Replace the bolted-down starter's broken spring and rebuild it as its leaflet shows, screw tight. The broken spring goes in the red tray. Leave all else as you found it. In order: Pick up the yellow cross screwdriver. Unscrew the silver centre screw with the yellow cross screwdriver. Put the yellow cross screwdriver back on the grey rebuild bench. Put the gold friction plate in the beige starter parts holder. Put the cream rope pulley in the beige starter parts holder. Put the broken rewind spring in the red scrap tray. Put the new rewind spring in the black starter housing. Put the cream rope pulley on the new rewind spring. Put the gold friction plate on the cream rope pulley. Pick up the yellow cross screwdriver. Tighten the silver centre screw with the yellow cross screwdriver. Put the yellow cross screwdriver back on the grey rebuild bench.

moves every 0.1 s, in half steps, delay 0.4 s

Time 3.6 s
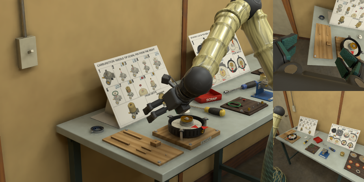C520 R522647614456567559580499560112e602568679

hold
R500496500
R500490500e500490500
R500480498e500478500
R500470498e498468498
R500462498e500462500
R500454500e502458502
R502448500e506456501
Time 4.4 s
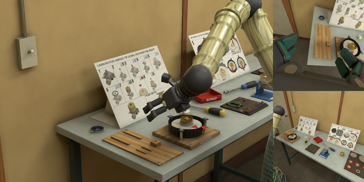C520 R521645615456567559580499560112e602567680

R502452500e504458499
R500458500e500460500
R498460500e498460500
R500458500e500458500
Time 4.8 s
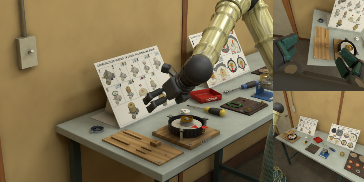C520 R521636614456567559580499560112e602559679

R502458498e500458500
R500460498e500458498
R498460500e500458500
R500456500e500458500
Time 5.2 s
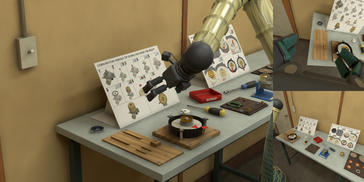C520 R521626615456567559580499560112e603550680

R502458500e500458500
R500458498e500458500
R500460498e498460500
R500460500e500460500
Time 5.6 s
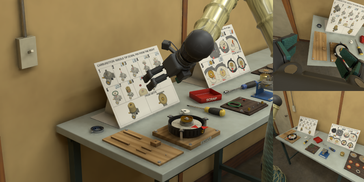C520 R521617615456567559580499560112e603541679

R500460500e500460500
R500458500e500458500
R500460498e498458500
R500460498e500458500
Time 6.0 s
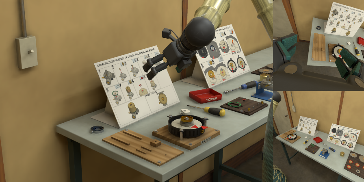C520 R522608614456567559580499560112e603532680

R500460500e500460500
R500458500e500460500
R500460500e500460500
R500462498e500460500
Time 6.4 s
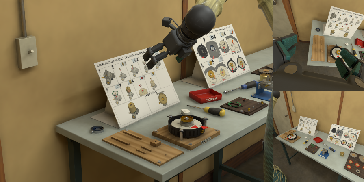C520 R521600614456567559580499560112e603523680

R502468498e496462499
R502476500e494468499
R500488500e496482501
hold
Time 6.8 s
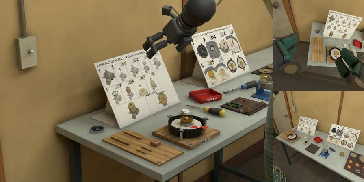C520 R521591615456567559580499560112e603514680

hold
hold
hold
hold
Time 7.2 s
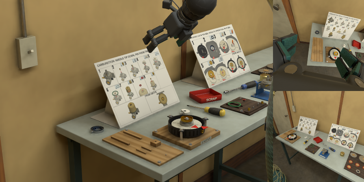C520 R522587614456567559580499560112e602508680

B500500497
R500498500 B500500485
B500500467
B500500452
R505498503 B500500441
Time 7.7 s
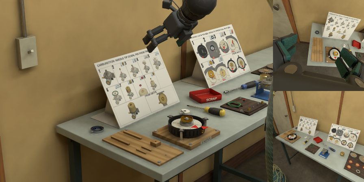C520 R522587614456567559580499560112e602508680

B500500435
R500500500 B500500435
B500500442
B500500453
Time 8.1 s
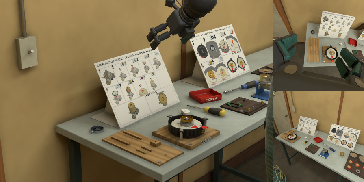C520 R527587625462567563585499553112e613508683

B500500469
R497498496 B500500486
R495498495
R495500497
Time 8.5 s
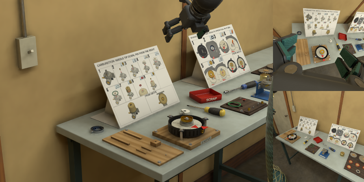C520 R542587647474567569593499536112e637508687

hold
hold
hold
hold
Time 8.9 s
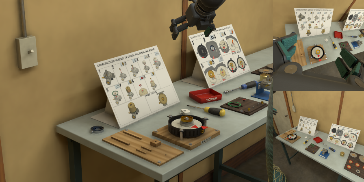C520 R547586652478567570595499531112e644508688

hold
R498500500
R494500501500498502500
R488500502501496504500
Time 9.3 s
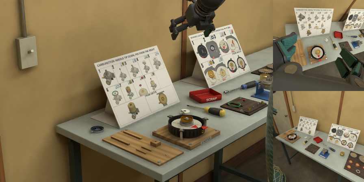C520 R547587652478567571595499531112e644508687

R484498503503494504500
R478498504503492506500e502498498
R472498505503488507500e502498498
R467496506504486509500e502500502
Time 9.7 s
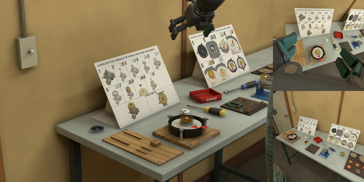C520 R546587652477567570595499531112e644508688

R463496507504484509500e500502502
R457496508506482511500e500502502
R452492507508480513500e502502502
R450490503508476513500e502502502
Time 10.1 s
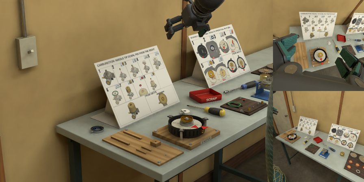C520 R542586653470565570593502537112e644508687

R447490502510474512500e503502504
R445488500513470514500e503502504
R445486498515468513500e503502506
R444484494515466513500e503502506
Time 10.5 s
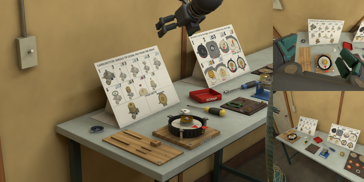C520 R532585655457559568587508549112e644508688

R445484490516464511500e503504506
R446486486520462510500e503504506
R450486481522460510500e503504506
R453488476524458508500e503504507
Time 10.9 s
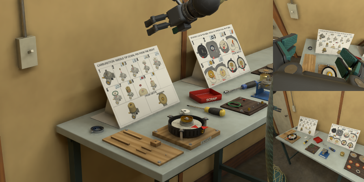C520 R521583656438548562574509567112e644508688

R458490471526456507500e503504507
R463496468528454507500e503506507
R469502463529454505500e503506507
R476508460533452502500e503506507
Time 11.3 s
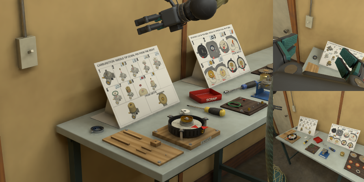C520 R509580653420535548553503585112e644509689

R484516458535452500500e504506509
R492524459536452497500e504506509
R500534459538452495500e504508509
R507542462539452493500e504508509
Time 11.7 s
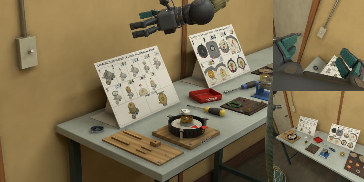C520 R500579646407525526523486596112e644509689

R516550466541454492500e504506509
R523558471543454490500e503506507
R528566478544456488500e503506507
R534572487544456488500e503506507
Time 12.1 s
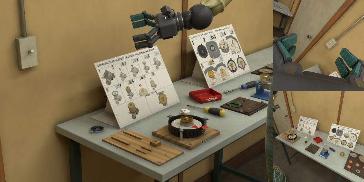C520 R498584637403523498489460591112e644510690

R540576496544458486500e503504507
R544578506544460486500e503504506
R547578513546462483500e503502506
R549580523546464483500e503502504
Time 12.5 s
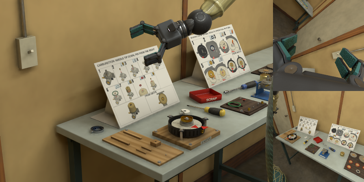C520 R503597631409535476458436565112e645510691

R551578533544466484500
R551574541543468482500
R550570548543470482500e500500502
R548566552543472482500e500500502
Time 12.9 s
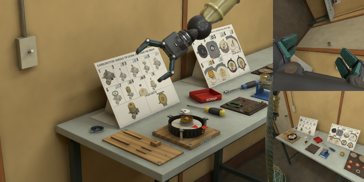C520 R512613632423554465437426525112e645511693

R548560558543474482500
R544552561541476482500e500498498
R542544561538478485500e501502504
R539540564536480485500e500500500
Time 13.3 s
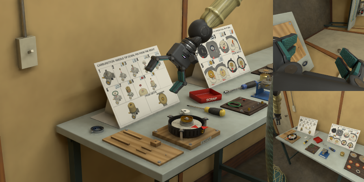C520 R523630641439573468427433484112e646512694

R536534562534482485500e497498496
R531528557532484486500e497498496
R528524554530486488500e497496494
R526520552528486489500e495496495
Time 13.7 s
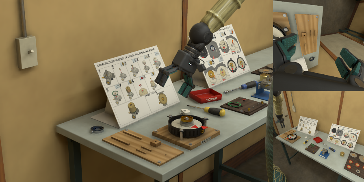C520 R534642654454587482427451452112e646513695

R521514549524488489500e497496494
R518510541521490492500e497496496
R515508534519492494500e497498496
R511504528515494495500e497496494
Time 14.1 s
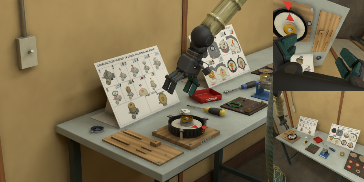C520 R541648667464593498431472434112e647513695

R508504523511496496500e497498496
R505502517509498496500e498498498
R504500509506498497500
hold
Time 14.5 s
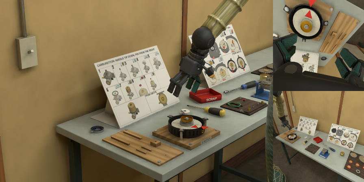C520 R546651676469595510436487424112e647513695

R500500500
hold
hold
R503500504502500500494
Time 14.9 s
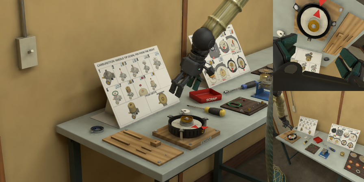C520 R547652680471595516438494422112e647513695

R520506521
R541512543500500500487e543512522
R559520564500502498500e564520535
R571524576502502498490e572524535
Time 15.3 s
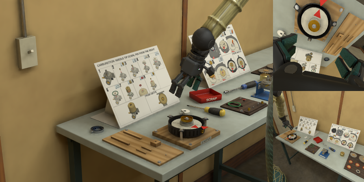C520 R547652681472595516438494422112e647513695

R574526580e575524533
R572522578504500497489e577524530
R572522578e576528526
R572524580504502497490e575528522
